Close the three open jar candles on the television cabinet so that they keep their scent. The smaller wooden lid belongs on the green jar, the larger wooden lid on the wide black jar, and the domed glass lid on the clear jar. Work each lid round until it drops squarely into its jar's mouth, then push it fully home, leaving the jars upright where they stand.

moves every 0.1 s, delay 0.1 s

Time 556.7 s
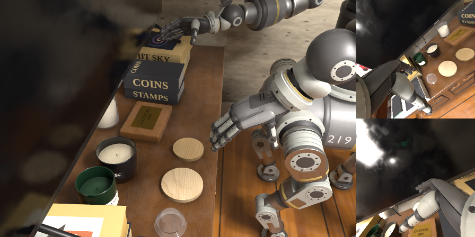C538 R502594475452525416412490547081t513490603i518589604m503590605r489590602l476588586e614582534 L531590359500600500599500486080t513510603i518411604m503411605r489410602l476412586e616500353

hold
Lt500501500i500498500
Lt500507497i500492496m500495498r500498499
Lt500514493i500488493m500490494r500492496l500496497
Lt499517489i500483489m500482488r500486492l499491493
Lt500515488i500484488m500487490r500485490l498485486
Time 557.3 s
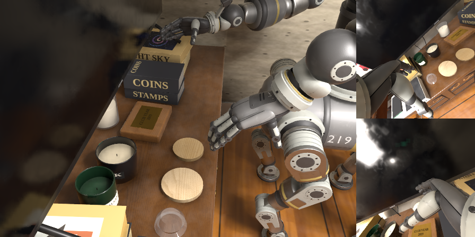C538 R502594475452525416412490547081t513490603i518589604m503590605r489590602l476588586e614582534 L531590359500600500599500486080t513519600i518405602m503404602r489405600l477411585e616500353

Lt499508492m500491493
Lt501504495i500493493m500494495r500494495
Li500497496r500495495
Lt501500500i500501500m500499500r500498498
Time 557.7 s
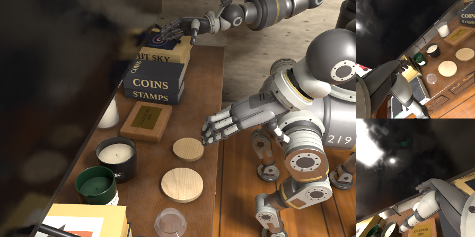C538 R502594475452525416412490547081t513490603i518589604m503590605r489590602l476588586e614582534 L531590359500600500599500486080t513531589i518391591m503391592r489392591l475399575e616500353

L498505506502500500500t500497503i500507505m500505504r500506504l501505504e504514502
L494514516504499501500t500493506i500510507m500509507r500511508e506531502
L491522524507498501500t500490508i500511508m500511508r500512509l501505505e504542501
L489527530509498501500t500490508i500505504m500505504r500504503l500503502
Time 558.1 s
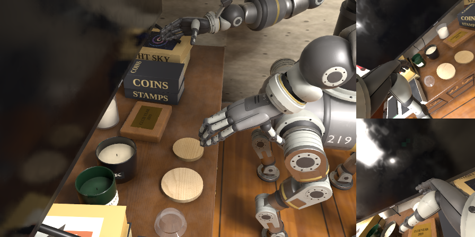C538 R502594475452525416412490547081t513490603i518589604m503590605r489590602l476588586e614582534 L530595364499600504599502487080t513527593i518398596m503396596r489398595l476404580e618507354

L488529533509498501500t500492505i500503502m500505503r500503502
L488530534509498501500t500497502i500499500m500501500
L488530534509498501500t500497501i500506503m500505502
L488530534509499501500t500505497i500501501m500501501r500501501
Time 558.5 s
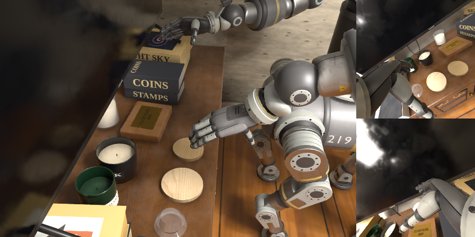C538 R502594475452525416412490547081t513490603i518589604m503590605r489590602l476588586e614582534 L524608379497598518599505490080t513518599i518401598m503402600r489402598l476406581e618529356

L488530534510498501500t500501499i500502501m500502501
L488530534510498501500t500496502i500502501
L488530534509498501500t500478506i500510503m500505501
L488530534509498501500t500501500i500500501m500500501
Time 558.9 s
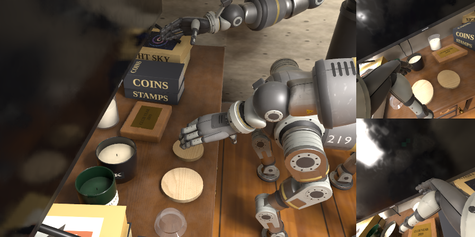C538 R502594475452525416412490547081t513490603i518589604m503590605r489590602l476588586e614582534 L519621395495594532600507494080t513517600i517405600m503404601r489403598l476406581e614548361

L488530534510498502500t500499500i500499500
L488531533510498502500t500510497i500495498
L489529531509498501500i500498499
L490526529508498501500
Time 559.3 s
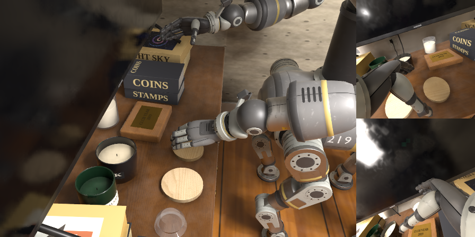C538 R502594475452525416412490547081t513490603i518589604m503590605r489590602l476588586e614582534 L513635410492588546599510498080t513515601i518406601m503404602r489403599l476406581e608563368

L491522525507499501500
L493517519505499500500
L496511511503499500500
L499504505
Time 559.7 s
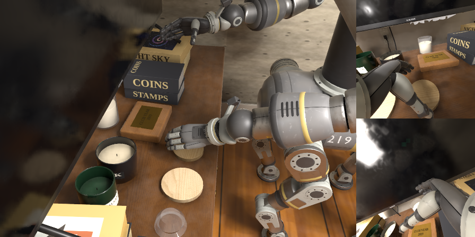C538 R502594475452525416412490547081t513490603i518589604m503590605r489590602l476588586e614582534 L510643421490584554599511501080t513517600i518404601m503404602r489403599l476406581e601572372

hold
hold
L500501500
L500507502
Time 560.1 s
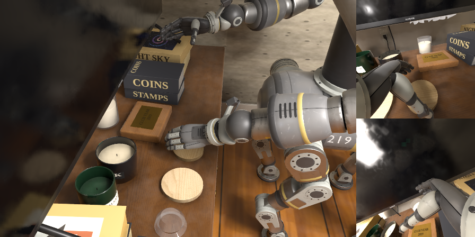C538 R502594475452525416412490547081t513490603i518589604m503590605r489590602l476588586e614582534 L509644421490583554599511502080t513517600i518404601m503404602r489403599l476406581e601573373

L500513504
L499514504
L500513504
L500513504
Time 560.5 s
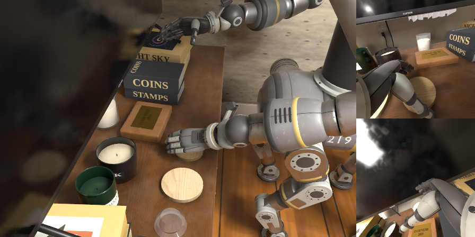C538 R502594475452525416412490547081t513490603i518589604m503590605r489590602l476588586e614582534 L509649423490583554599511502080t513517600i518404601m503404602r489403599l476406581e598574373

L500511504
L500506502
hold
hold
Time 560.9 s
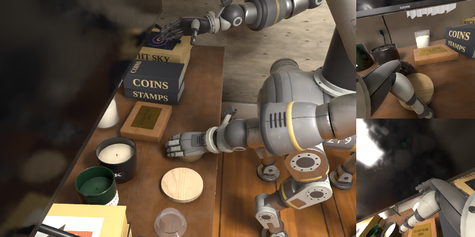C538 R502594475452525416412490547081t513490603i518589604m503590605r489590602l476588586e614582534 L509653424490583554599511502080t513517600i518404601m503404602r489403599l476406581e596576373

L500500500t500497501i500503501m500502501r500502501l500502502
Lt500494503i500507504m500506503r500506503l500505504
Lt500491504i500509504m500509503r500509503l500508506
Lt500489504i500511504m500511503r500511503l500509506
Lt500489502i500512502m500512501r500511501l501509505
Lt499493501i500510500m500505500r500510501l501507504
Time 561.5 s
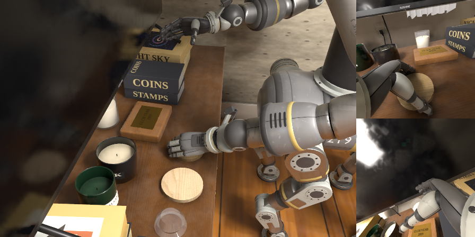C538 R502594475452525416412490547081t513490603i518589604m503590605r489590602l476588586e614582534 L509653424490583554599511502080t513510603i517415605m503412605r490412602l476413586e596576373

Lt499503499m500499500r500501500l501508503
Lt499504499i500507499m500499500r500499500l500508503
Li500508500l500509501
Li500510500l499507500
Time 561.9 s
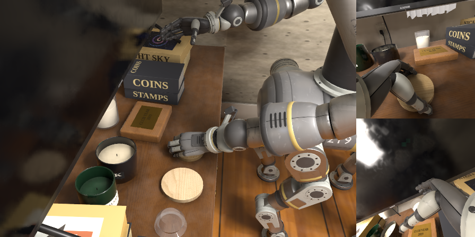C538 R502594475452525416412490547081t513490603i518589604m503590605r489590602l476588586e614582534 L509653424490583554599511502080t513512602i518425605m503413605r490415602l478425592e596576373

Lt500494502i500501500m500501500r500502500l500496499
Lt499488503i500501500m500503500
Lt499482504i500502500m500504500r500503501l501494499
Lt499486503i499505500r500503501l500499500
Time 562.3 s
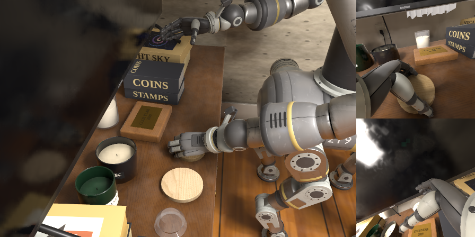C538 R502594475452525416412490547081t513490603i518589604m503590605r489590602l476588586e614582534 L509653424490583554599511502080t513513602i518426605m503414605r490415602l477424591e596576373

Lt499485504i499512500m500507501
hold
hold
Lr500502500
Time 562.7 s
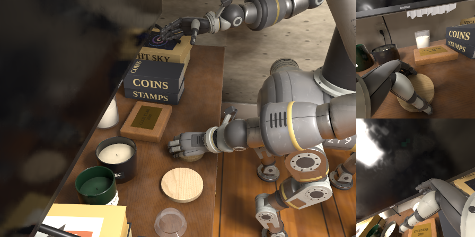C538 R502594475452525416412490547081t513490603i518589604m503590605r489590602l476588586e614582534 L509653424490584554599511502078t513511603i518425605m503415605r490416602l477423591e596576373

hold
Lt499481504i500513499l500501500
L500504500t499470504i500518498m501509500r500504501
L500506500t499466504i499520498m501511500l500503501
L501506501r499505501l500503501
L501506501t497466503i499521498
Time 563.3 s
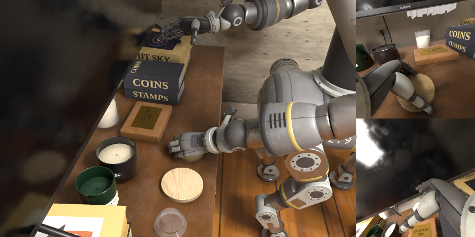C538 R502594475452525416412490547081t513490603i518589604m503590605r489590602l476588586e614582534 L509653424489583554599512502077t515511603i518425605m503416605r491417602l477424591e595576373

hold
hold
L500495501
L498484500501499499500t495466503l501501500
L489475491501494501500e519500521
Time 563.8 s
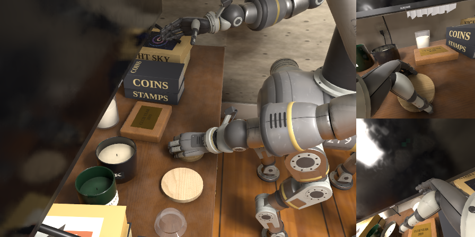C538 R502594475452525416412490547081t513490603i518589604m503590605r489590602l476588586e614582534 L510652424490584554599511501077t515510603i518425605m503416605r490417602l476425592e596576373

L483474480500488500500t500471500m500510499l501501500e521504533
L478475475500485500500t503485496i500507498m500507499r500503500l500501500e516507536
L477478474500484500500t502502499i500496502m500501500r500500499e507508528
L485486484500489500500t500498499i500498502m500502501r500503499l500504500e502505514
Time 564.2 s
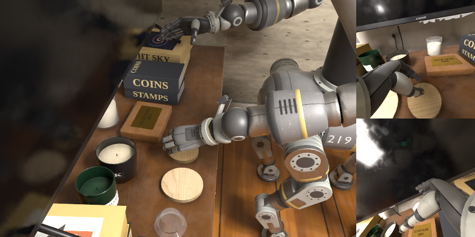C538 R502594475452525416412490547081t513490603i518589604m503590605r489590602l476588586e614581534 L502641417481583552598511517024t512474606i517447603m504429605r489422603l477427592e604577385

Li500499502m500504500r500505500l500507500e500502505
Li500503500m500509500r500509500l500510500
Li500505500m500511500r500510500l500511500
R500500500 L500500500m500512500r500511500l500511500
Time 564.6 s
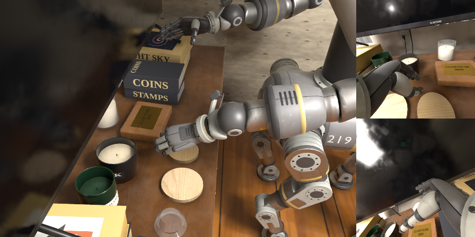C538 R502594475452525416412490547081t513490603i518589604m503590605r489590602l476588586e614582534 L498638412476583550596511526021t512473605i517446605m504433605r489427602l477434592e604579389

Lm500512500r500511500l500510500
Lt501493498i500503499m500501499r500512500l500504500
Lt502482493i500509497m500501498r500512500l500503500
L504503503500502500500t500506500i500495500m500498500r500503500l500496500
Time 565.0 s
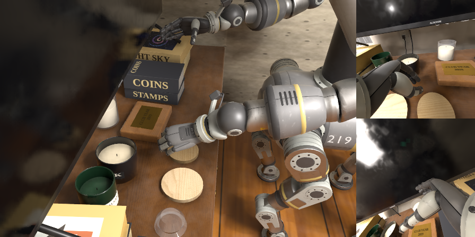C538 R502594475452525416412490547081t513490603i518589604m503590605r489590602l476588586e614582534 L498637412476583550596511526011t513471604i517449605m504446605r489440602l477446592e604579389

L512510510500506500500t499514502i500489501m500496501r500496500l500493500
L517514515500508500500t499521503i500484501m500493501r500490500l500491500
L517514515500508500500t500517501i500486500m500490500r500489500l500489500
L512510511500506500500t500514500i500488500m500489500r500489500l500488500
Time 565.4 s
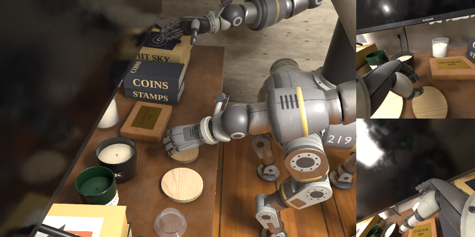C538 R502594475452525416412490547081t513490603i518589604m503590605r489590602l476588586e614582534 L503641416480583552598511519023t512477604i517442605m504441605r489441602l477440592e604577384

L506504505t500513500i500489500m500489500r500489500l500488499
Lt500512500i500489500m500489500r500488500l500491499
L500500500t500512500i500489500m500488500r500488500l500492498
Lt500512500i500488500m500488500r500488500l500492497
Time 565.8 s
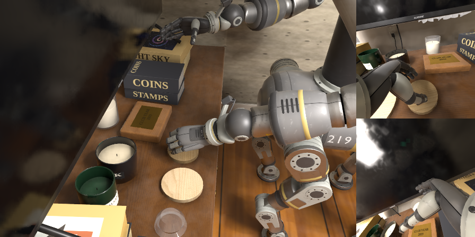C538 R502594475452525416412490547081t513490603i518589604m503590605r489590602l476588586e614582534 L506644419483583553598511514053t512493605i517428605m504428605r489427602l477426592e604575381

Lt500512499i500490500m500488500r500489500l500491496
Lt500511498i500489498m500489499r500489499l500491495
Lt500511496i500490496m500489497r500489497l500492495
Lt500509496i500490496m500490497r500490496l500491494
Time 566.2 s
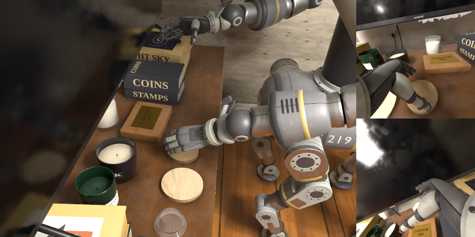C538 R502594475452525416412490547081t513490603i518589604m503590605r489590602l476588586e614582534 L506644419483583553598511514080t512508604i518414605m504413605r489413602l477415587e604575381

Lm500493497r500494497l499491494
hold
Li500499499m500499499l500497498
Le496498491
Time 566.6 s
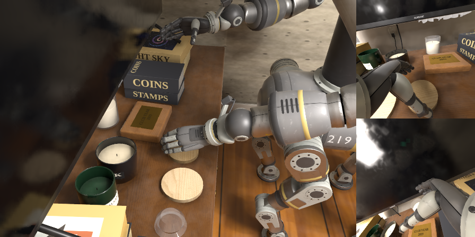C538 R502594475452525416412490547081t513490603i518589604m503590605r489590602l476588586e614582534 L506644419483583553598511514080t512516600i518404601m504404602r489404599l476406582e604575381

Le492496483
Le491495482
Le491496484
L500500500e492496486
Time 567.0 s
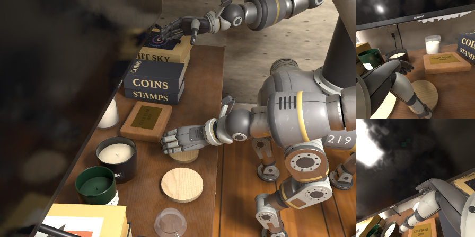C538 R502594475452525416412490547081t513490603i518589604m503590605r489590602l476588586e614582534 L506644419483583553598512514080t512517600i518404600m504404601r489404599l477406581e601574375

Le492497488
Le493497489
L500501500e493497490
L499503501
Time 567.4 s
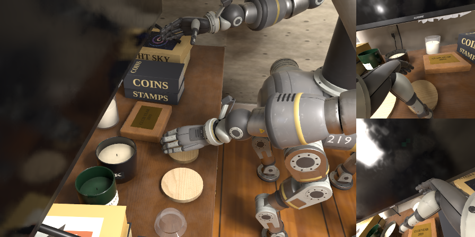C538 R502594475452525416412490547081t513490603i518589604m503590605r489590602l476588586e614582534 L506644419483583553598512514080t512517600i518404600m504404601r489404599l477406581e598572370

L499507502
L500509504
L500508503
L499507502
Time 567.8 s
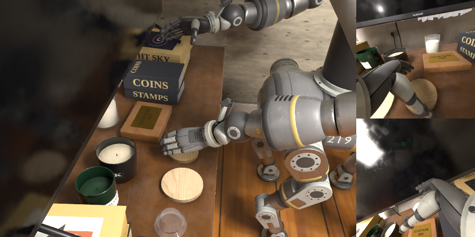C538 R502594475452525416412490547081t513490603i518589604m503590605r489590602l476588586e614582534 L506646420483583553598511514080t512517600i518404600m504404601r489404599l477406581e596573370

L499507502
L500507502
L500506502
L500506502
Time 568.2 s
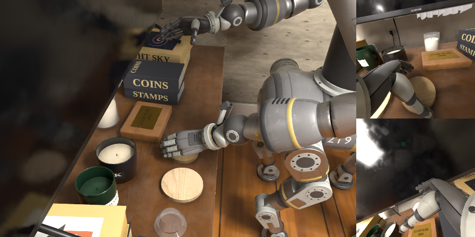C538 R502594475452525416412490547081t513490603i518589604m503590605r489590602l476588586e614582534 L506649421483583553598511514080t512517600i518404600m504404601r489404599l477406581e595575371

L500506502
L500506502
L500506502
hold
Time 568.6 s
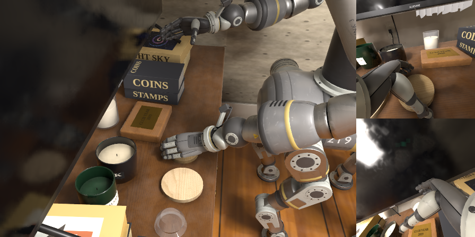C538 R502594475452525416412490547081t513490603i518589604m503590605r489590602l476588586e614582534 L505652422483583553598511514080t512517600i518404600m504404601r489404599l477406581e595576373

hold
hold
Lt500496502i500503502m500503502r500504502l500508505
Lt500493504i500506504m500506504r500507503l500510507
Lt500490504i500509504m500510503r500510503l500511507
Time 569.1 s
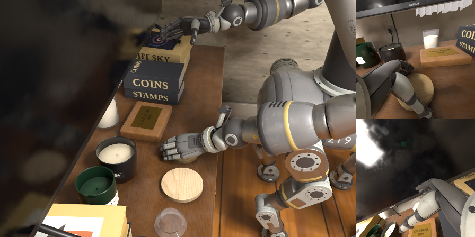C538 R502594475452525416412490547081t513490603i518589604m503590605r489590602l476588586e614582534 L505653422483583553598511514080t512515601i518405601m504405602r489405600l477410584e595577373

Lt500488503i500511504m500511502r500511502l500507504
Lt500488502i500511502m500512501r500510501l500506503
Lt500502500i500508501m500501501r500510500l500506503
L500501500t499505499i500508500r500500501l500508503
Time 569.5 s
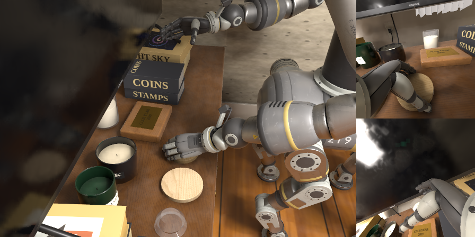C538 R502594475452525416412490547081t513490603i518589604m503590605r489590602l476588586e614582534 L505653422483583553598511514080t513508603i518418606m503413605r489415602l477419590e595577373

Li500509500r500499500l500510502
Li500510500l500511501
L500501500500501499500i500511500l501501500
Li500511500l501497500
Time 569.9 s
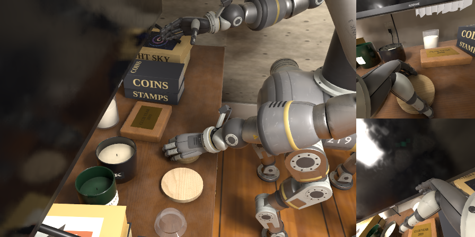C538 R502594475452525416412490547081t513490603i518589604m503590605r489590602l476588586e614582534 L505653422483583553598512514080t513515601i518428605m503413606r490415602l476429592e595577373

Lt499493503i500499500r500501500l501495500
Lt500488504i500502500m500501500r500502501
Lt500484505i499505500m500503500r500503501
Lt500486504i499509499
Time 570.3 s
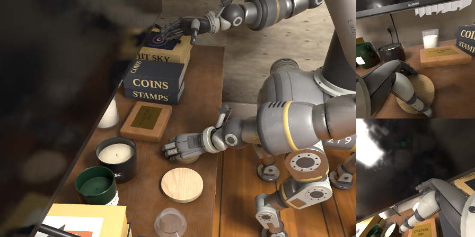C538 R502594475452525416412490547081t513490603i518589604m503590605r489590602l476588586e614582534 L505653422484583553599511513080t513513602i518427606m503413606r490415602l477425592e594577373

Li499511499
Lt499488503
Li500510500
Lt498488503
Lt498482504i500516499m500503501r499504501l500501500
Lt498472504i499521498m500506501r499505501e498500499
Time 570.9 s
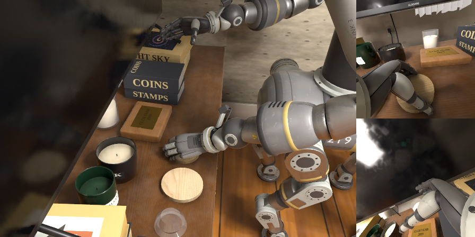C538 R502594475452525416412490547081t513490603i518589604m503590605r489590602l476588586e614582534 L505653422484583553599511513079t513512603i518426605m503415605r490415602l477424591e594577373

Lt499471504e497499496
L500501500500500500500t498470504m500505500e496499495
L500503501e497500497
L500505501i500521497e497502500
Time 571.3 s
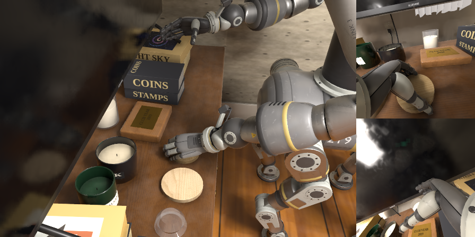C538 R502594475452525416412490547081t513490603i518589604m503590605r489590602l476588586e614581534 L505653422483583553599511513077t514511603i518426606m503416606r490417603l477425592e593576371

L501507501l501500500e498502502
Le498502502
Lt496471503r499504501
hold
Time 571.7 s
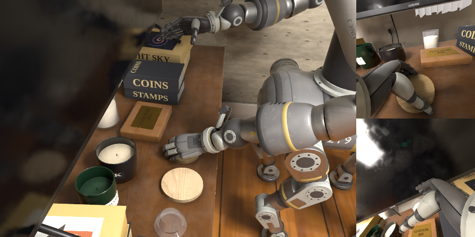C538 R502594475452525416412490547081t513490603i518589604m503590605r489590602l476588586e614581534 L505653422483583552598512513077t514511603i518426605m504416606r491417602l477425592e593576371

hold
L500501501
L500496501t495472503l500501500
L500489501
L500484500
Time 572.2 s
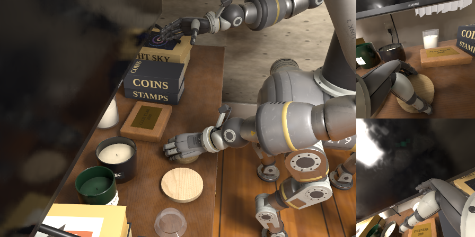C538 R502594475452525416412490547081t513490603i518589604m503590605r489590602l476588586e614582534 L505652422484584552598511513077t512511603i518426605m504416606r490418603l477425592e593576371

L500489500
hold
hold
hold
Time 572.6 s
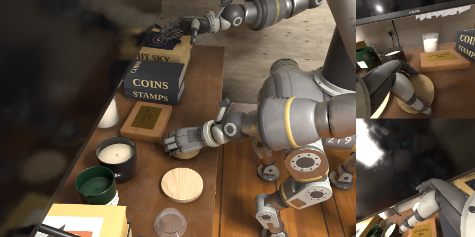C538 R502594475452525416412490547081t513490603i518589604m503590605r489590602l476588586e614582534 L505648422484583553599511513077t512511603i518427605m504416606r490418603l477425592e594574369

L494492492500495500500
L486484483500489500500t498472504r500502500l502501500
L482479478500485500500
L479476475500484500500
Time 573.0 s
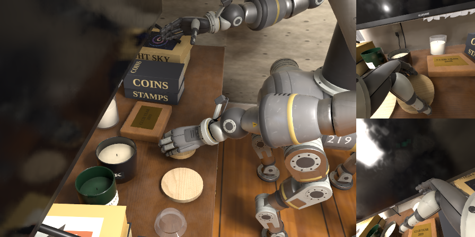C538 R502594475452525416412490547081t513490603i518589604m503590605r489590602l476588586e614581534 L501643417478583551597511524077t512512603i518427605m504417606r490418603l477425592e596574370

L477475474500483500500e506504510
L476475473499482500500t499472504i499520498l500501500e502507512
L475476474499482500500
L475477474500483501500
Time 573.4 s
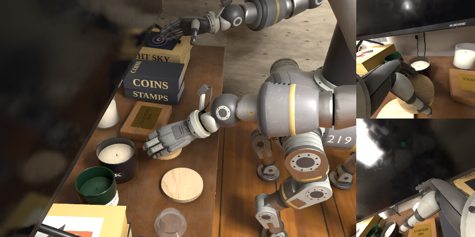C538 R502594475452525416412490547081t513490603i518589604m503590605r489590602l476588586e614582534 L490632405466584543587511548077t512512603i519427605m504417606r490418603l477426592e598575375

L474479474500483501500
L473481475500482500500
L472485475500482500500
L471490474499483500500t500473504
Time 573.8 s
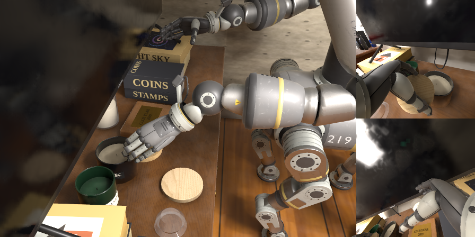C538 R502594475452525416412490547081t513490603i518589604m503590605r489590602l476588586e614582534 L478623394455583532571511570077t512512603i518427606m504417606r490418603l477426592e594582382

L470495474499483500500e470517518
L470500475500483500500e466516516
L469505475500483500500e463512508
L470508475499483500500e462510507
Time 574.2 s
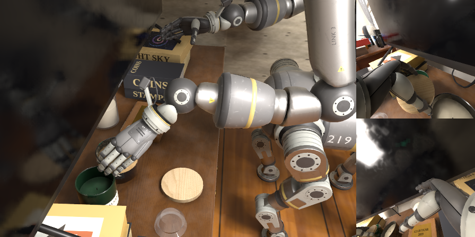C538 R502594475452525416412490547081t513490603i518589604m503590605r489590602l476588586e614582534 L465622382448583519550511586077t513512603i518427606m504417606r490418603l477426592e581590390

L475506480499486500500e468508510
L482505486500490500500
L490502493500495500500
hold
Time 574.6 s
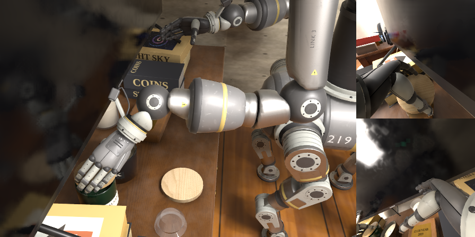C538 R502594475452525416412490547081t513490603i518589604m503590605r489590602l476588586e614582534 L455625374446583509534512593077t513512603i518427606m504417606r490418603l477426592e567593393

hold
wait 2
L500502499500499499500
L500505498501499499500
L500505498501500499500t498474504i499521497l501501500
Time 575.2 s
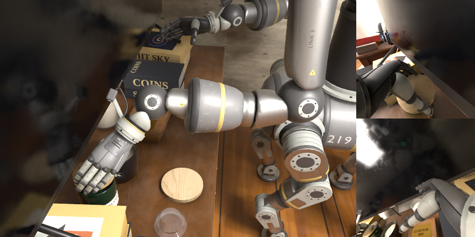C538 R502594475452525416412490547081t513490603i518589604m503590605r489590602l476588586e614582534 L455625373446584508533512594077t513512603i518427606m504417606r490418603l477426592e566593394

L500505498501500499500
L500506499
L500506500
L500505500
